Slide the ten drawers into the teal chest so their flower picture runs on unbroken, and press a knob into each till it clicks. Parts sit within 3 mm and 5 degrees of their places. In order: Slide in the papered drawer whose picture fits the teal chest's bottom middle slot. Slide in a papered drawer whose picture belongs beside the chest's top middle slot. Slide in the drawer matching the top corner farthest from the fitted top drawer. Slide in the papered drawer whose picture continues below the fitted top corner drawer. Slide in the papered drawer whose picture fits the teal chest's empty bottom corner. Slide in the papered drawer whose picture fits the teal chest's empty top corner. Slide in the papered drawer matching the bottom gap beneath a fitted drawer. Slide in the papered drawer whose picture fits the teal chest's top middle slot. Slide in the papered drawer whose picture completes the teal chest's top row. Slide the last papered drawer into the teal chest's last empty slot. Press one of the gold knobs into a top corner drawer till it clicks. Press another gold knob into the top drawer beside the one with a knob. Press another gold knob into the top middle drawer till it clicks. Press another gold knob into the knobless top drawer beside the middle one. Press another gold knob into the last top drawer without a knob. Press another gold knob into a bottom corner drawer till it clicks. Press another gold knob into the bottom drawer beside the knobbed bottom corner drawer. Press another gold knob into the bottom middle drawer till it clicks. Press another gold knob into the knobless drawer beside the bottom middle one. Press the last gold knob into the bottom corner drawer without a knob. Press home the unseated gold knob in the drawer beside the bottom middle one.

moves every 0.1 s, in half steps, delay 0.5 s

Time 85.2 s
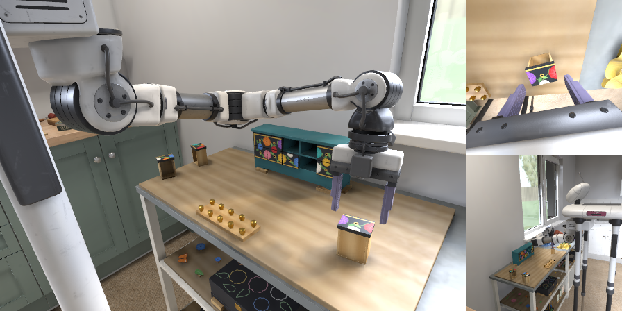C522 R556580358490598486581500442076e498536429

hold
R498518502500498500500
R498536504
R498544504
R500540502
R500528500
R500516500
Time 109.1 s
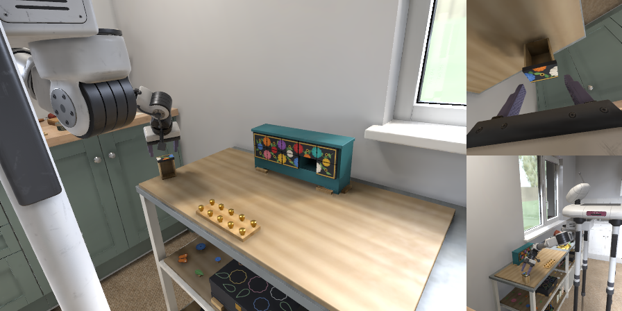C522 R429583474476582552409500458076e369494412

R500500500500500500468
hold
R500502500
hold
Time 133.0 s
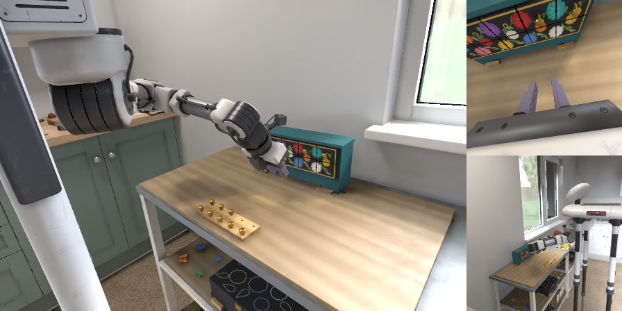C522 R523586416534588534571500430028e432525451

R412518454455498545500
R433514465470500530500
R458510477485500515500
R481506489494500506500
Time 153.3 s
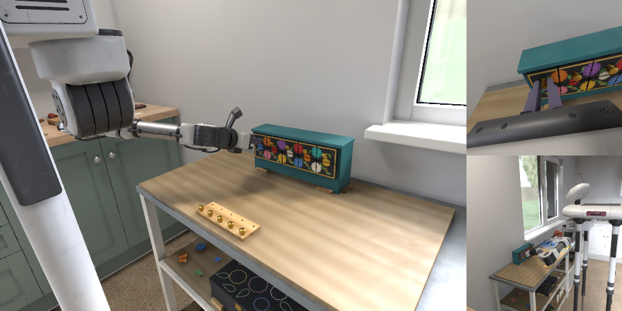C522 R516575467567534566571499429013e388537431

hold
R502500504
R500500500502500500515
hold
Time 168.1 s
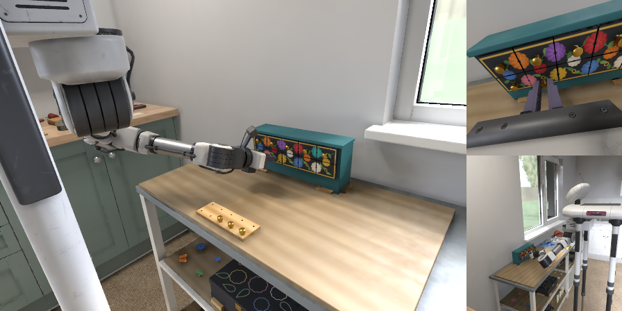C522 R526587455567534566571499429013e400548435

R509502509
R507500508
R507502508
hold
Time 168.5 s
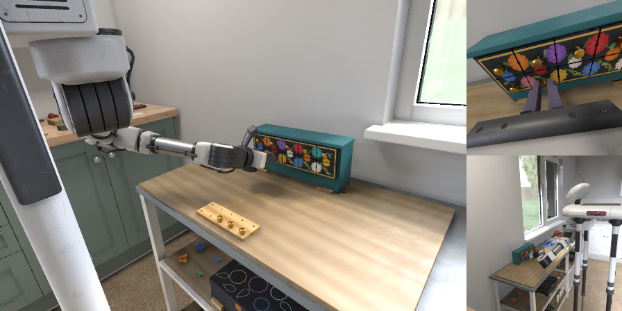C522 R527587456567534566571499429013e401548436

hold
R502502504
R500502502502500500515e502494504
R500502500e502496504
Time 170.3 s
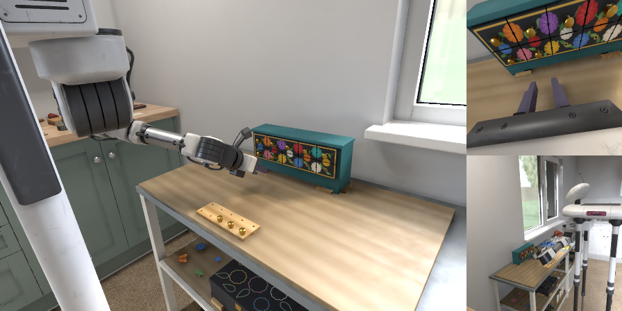C522 R514593441554565554571499430028e400533440

R437492384446502554500e557486518
R433488381451502548500
R436490386459500541500
R452498415470500530500
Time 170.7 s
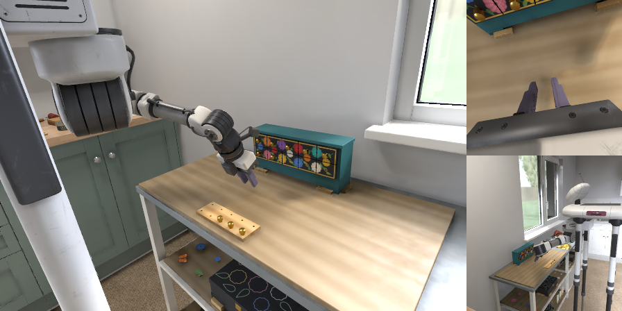C522 R505596427528592528571500430028e408522445

R472506448481500519500
R486506477491500509500
hold
hold
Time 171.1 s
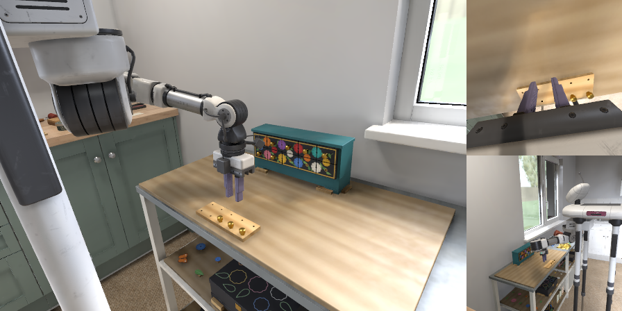C522 R490595401488598487571500429028e419519449

hold
R500512500
R500524500
R500526500
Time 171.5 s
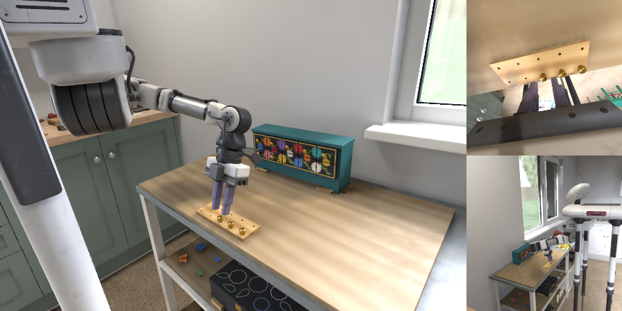C522 R485595392476594476571500429028e422522449

R500520500
R500512498
R500506500500500500472
hold
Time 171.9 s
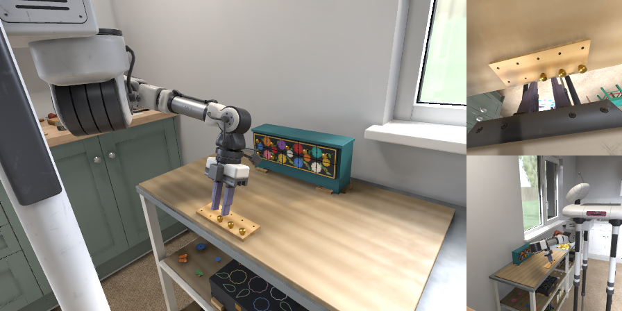C522 R485596392476594476571500429028e422523449

hold
hold
hold
hold
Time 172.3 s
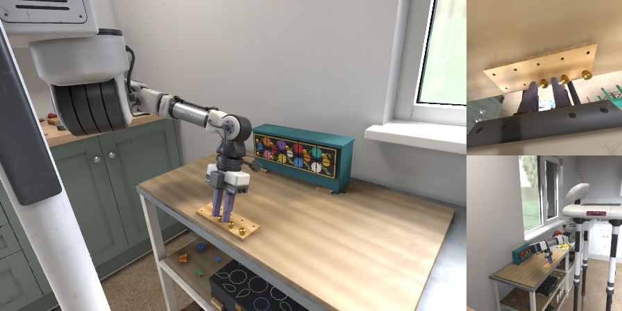C522 R484600392476594476571500429028e422525449

R500498500
R500488500
R500478502
R505474512506500496500
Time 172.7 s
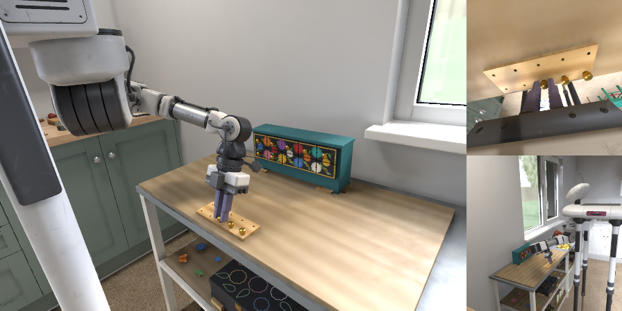C522 R484601392476594476571500429014e422525449

R516472529513500487500
R545474561528500472500e486462497
R575480589541500459500
R600484601551500450500
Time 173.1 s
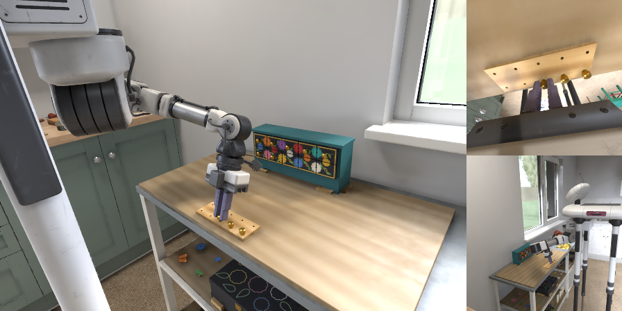C522 R484599392476594476571500429013e422525449

R612488602556500444500
R613490596558500442500
R609490588558500442500
R602490581558500442500e518544503
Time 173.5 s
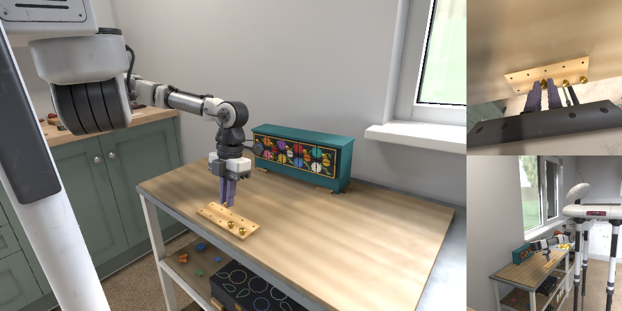C522 R491594401490599490571500429013e419519449

R594488575556502442500e520554497
R579486572554502444500e509566491
R563486564552500448500e505570490
R539488543541500461500
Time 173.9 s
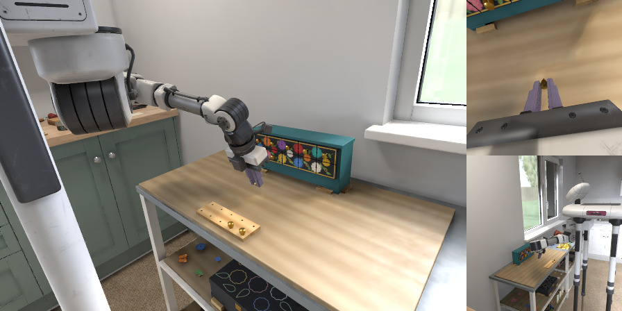C522 R514591422528591529571500430013e420519449

R520492525526500474500
R507496512513500487500
R502500504
hold
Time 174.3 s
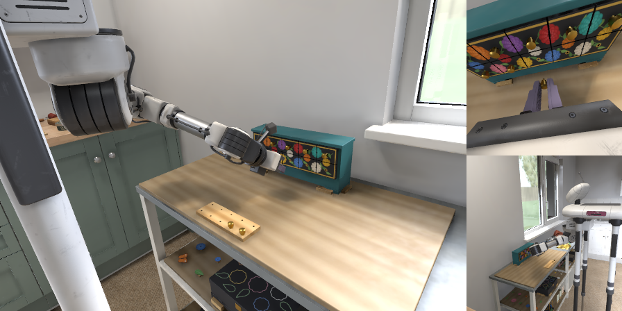C522 R533588440561550562571500430013e423533448

hold
hold
R502500502500502498500
R506498504
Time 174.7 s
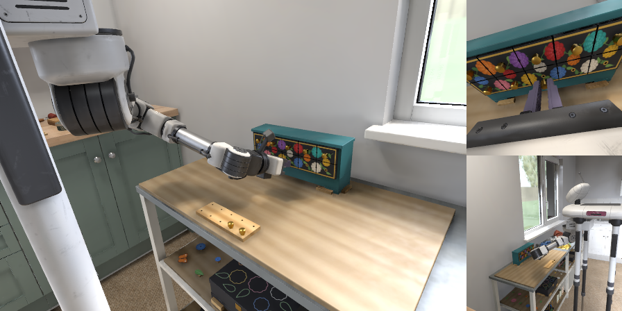C522 R536587443566534567571500430013e423539447

R506498506
R504500504
R502500504
R504500504
R506500506
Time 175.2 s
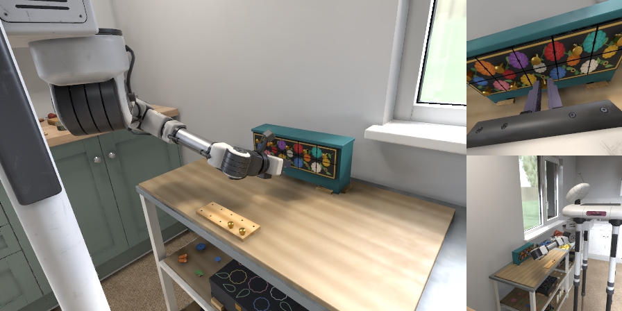C522 R537587444567534566571499429013e423539447

R509500507
R509500507
R509500507
hold
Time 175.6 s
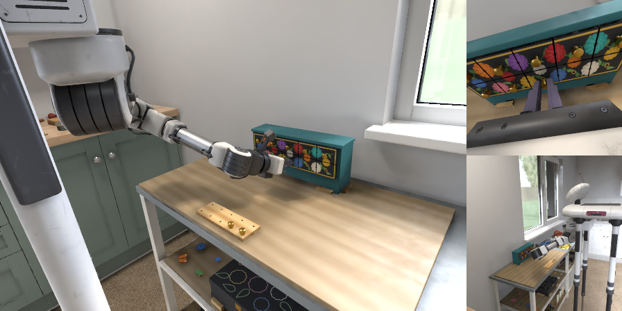C522 R538587445567534566571500429013e423539447

hold
R504500502
R502500500500500500515
hold
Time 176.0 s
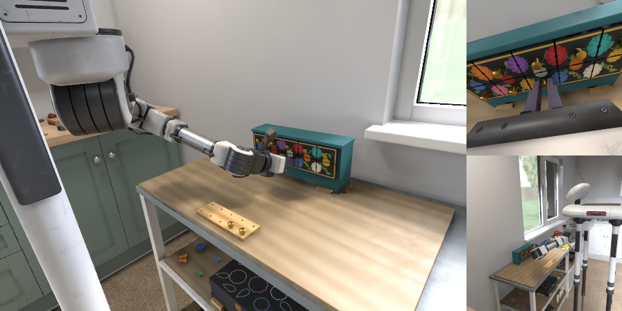C522 R538587446567534566571500429013e424539447

R502500500
hold
hold
hold
R496502496
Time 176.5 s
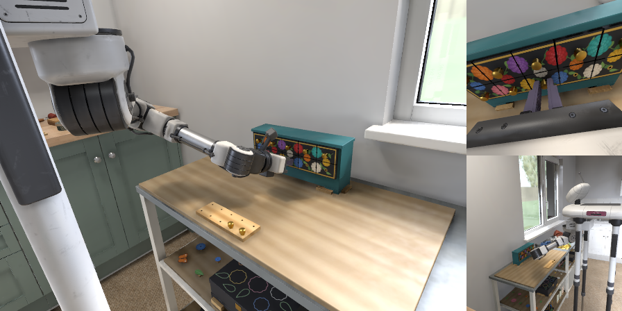C522 R539587446566534566571500429013e424539447

R487504487498500500500e496496500
R474506472492500507500
R456518443481500519500
R442530416466500535500e496484502
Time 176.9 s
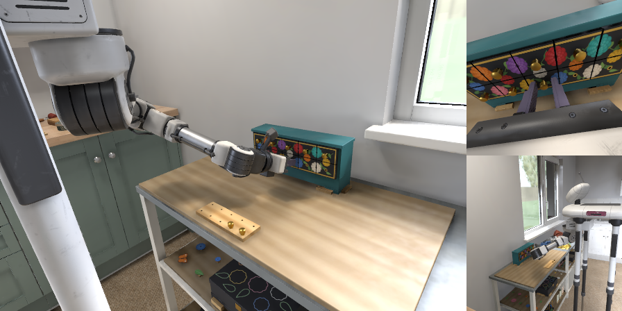C522 R539587446566534566571500429028e424539447

R443536404455500545500e515476509
R449534401449500550500e531478510
R455530403448500554500e541486511
R457524405446500554500e549494506
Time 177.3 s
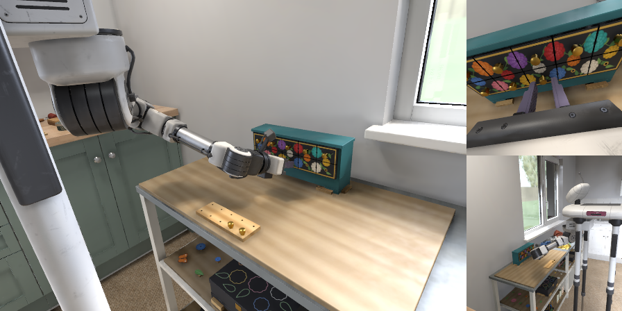C522 R536588443566537565571499429028e423538447

R459518403444500554500e552502504
R459512403444500556500e554510504
R455504399446500556500e556520500
R448496395448500554500e548530497
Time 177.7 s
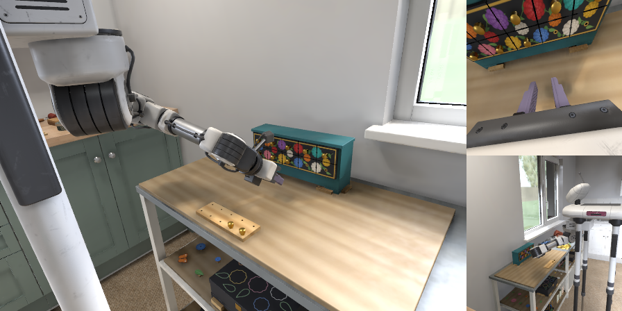C522 R523595421546576546571499429028e427534449

R440488396449500548500e533534492
R437482404457500541500e521534490
R449486432472500528500e508524493
R467494462
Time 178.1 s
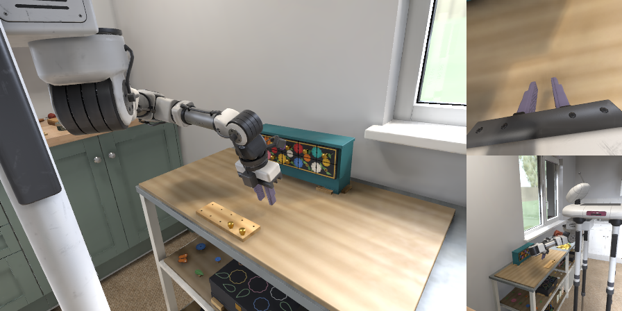C522 R514598401511599511571500429028e438536450

R483500485496500504500
hold
hold
hold
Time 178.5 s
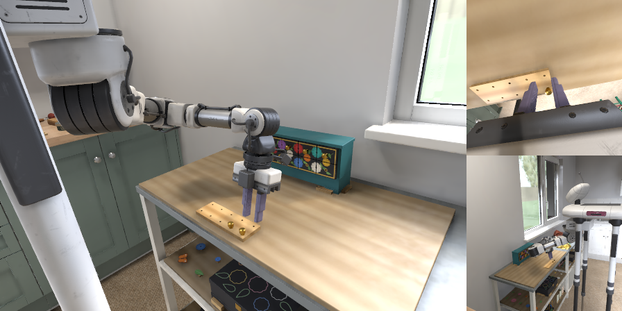C522 R502595380479595479571500429028e443542448

R500512502
R500522502
R500524500
R500520500
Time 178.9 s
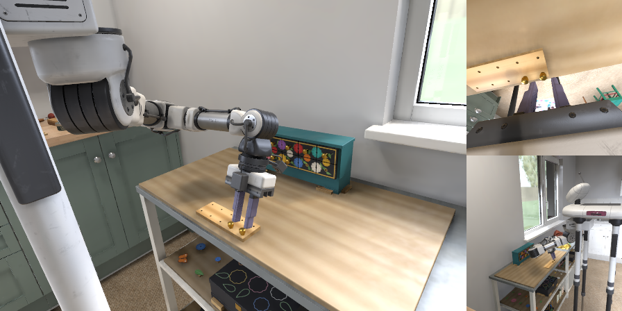C522 R498595377476594476571500429028e442542448

R500514500
R500506500500498500472
hold
hold
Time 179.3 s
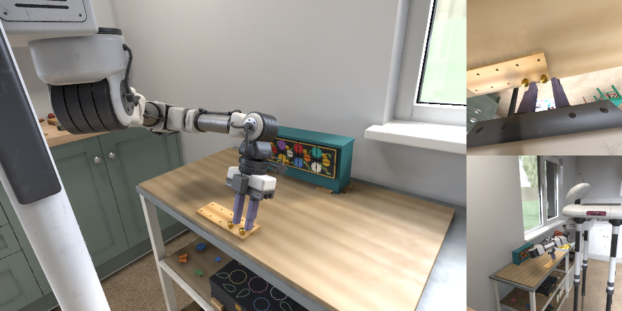C522 R498598378476594476571500429028e442544447

hold
hold
hold
hold
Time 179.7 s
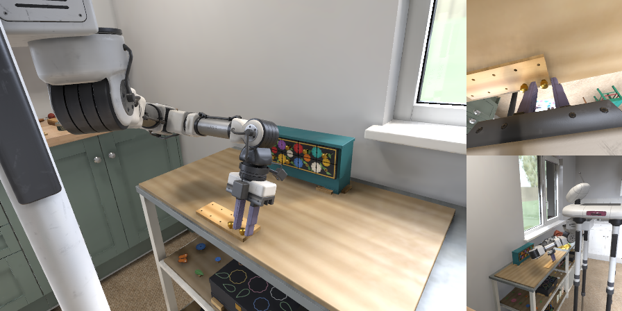C522 R498601378476594475571500430028e441545447

R500490500
R502478502502502498500
R513472507508502493500
R529474518515500485500
R559478544530498470500
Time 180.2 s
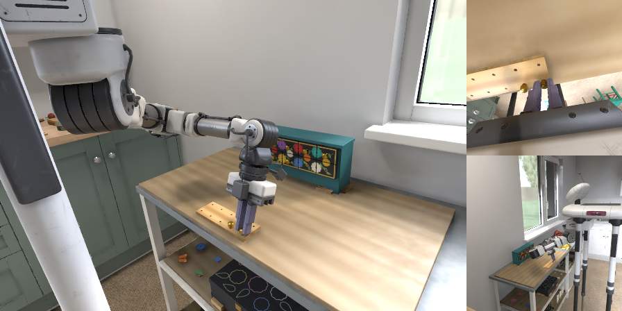C522 R498601378476594475571500430013e441545447

R585482570543500457500
R592488584552500448500e517454511
R587494592556500444500e505460508
R581496594556500444500e493470509
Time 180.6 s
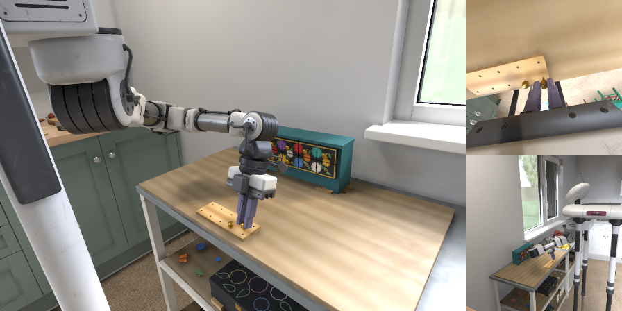C522 R500596379479596479571500429013e442543448

R577496595556500444500e492484505
R573494595558500444500e496494502
R569490597558500444500e498502500
R569484599556502444500e498508498
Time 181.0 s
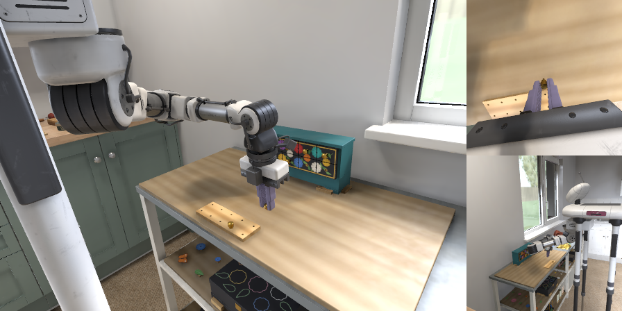C522 R517593394510599511571500430013e446535450

R567478593550502448500e504510498
R551478570537500463500e508512497
R535482544524500476500e510506499
R518490521e506506498
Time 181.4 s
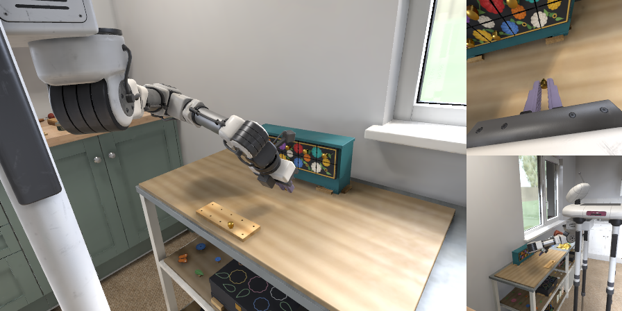C522 R535592416550570551571500430013e446531450

Re500502500
R498502500500500500500
hold
hold
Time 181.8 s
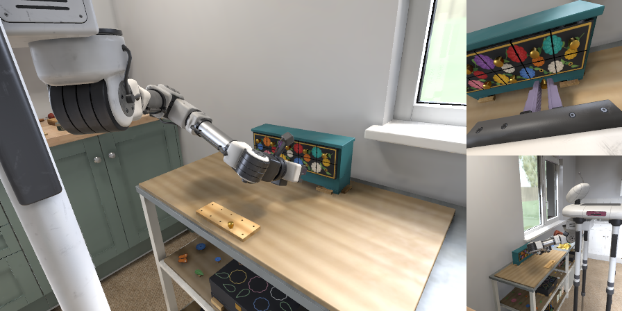C522 R546588431565538566571500430013e446532450

R500500500
hold
R502500502
R504500504
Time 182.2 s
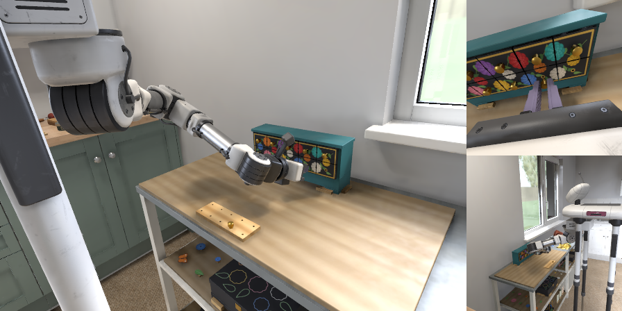C522 R547587432566534567571500430013e447533450

R504500504
R504500504
R504500504
R504500504
R504500506
R507500508
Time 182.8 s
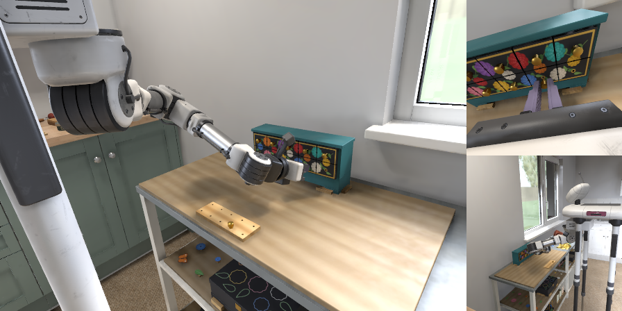C522 R548587433566534567571500430013e447533450

R511500511
R513500513
R515500515
R493502492
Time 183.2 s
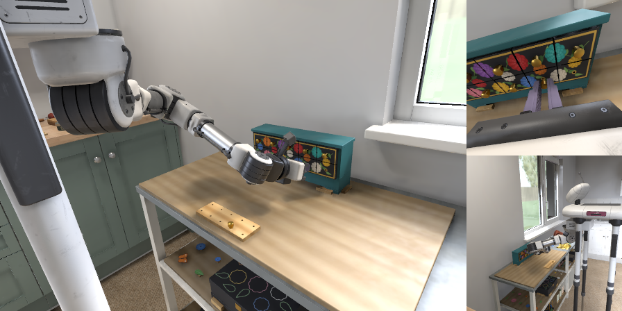C522 R548587434566535567571500430013e447533450

hold
hold
hold
hold
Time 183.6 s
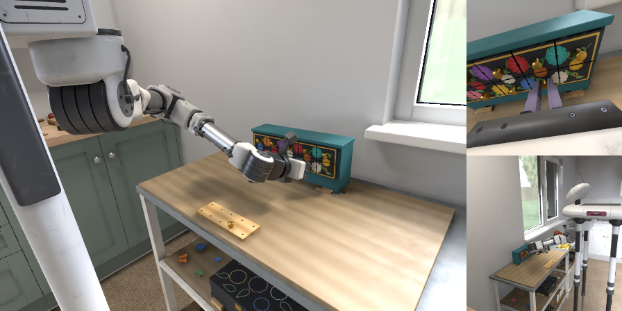C522 R549587435566535567571500430013e447533450

hold
R500500500500500500515
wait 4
R500500500
R493502492498500500500
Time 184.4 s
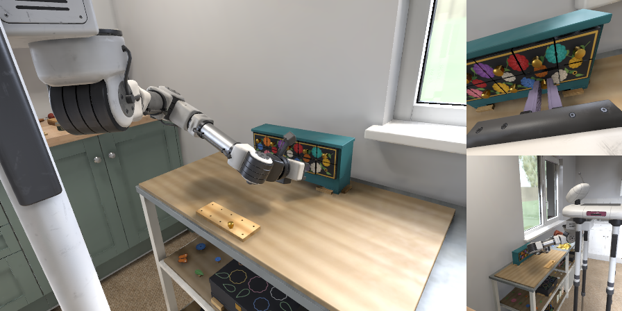C522 R548587434566534567571500430013e447534450

R480506477494500504500
R459516455483500517500e492496501
R434530425466500533500e488494501
R421536407453500546500e480494503
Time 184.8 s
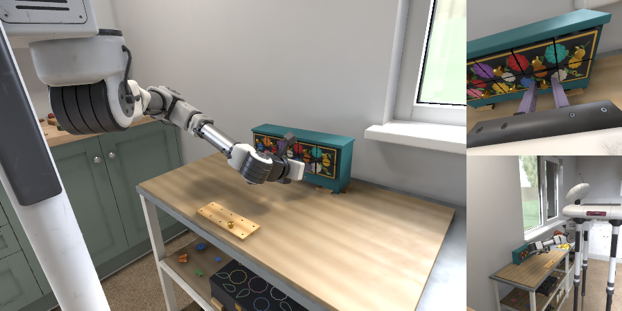C522 R549587434566534567571500430028e447534450

R417534406446500554500e482496501
R417526410444500556500e486494501
R418520414442500558500e484496503
R414512418440500559500e482502499
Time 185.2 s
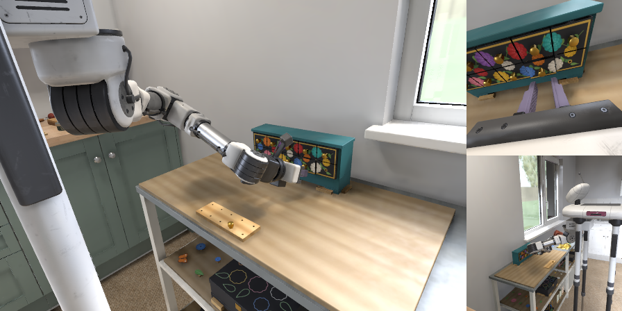C522 R542590427563546563571500430028e446534450

R408504422440500559500e476510498
R398496425442500556500e468512496
R389490430444500556500
R400490445451500548500
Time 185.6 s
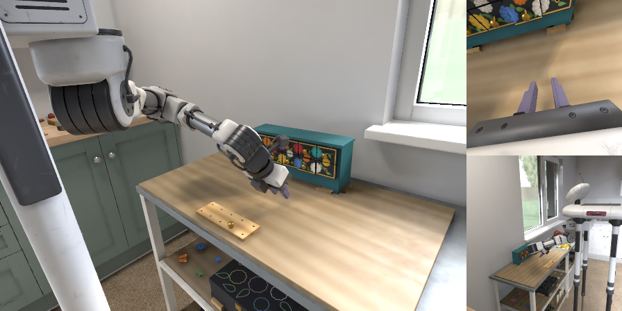C522 R523596405533589533571500430028e441532450

R429496465464500535500
R461500483478500522500
R485502493
hold
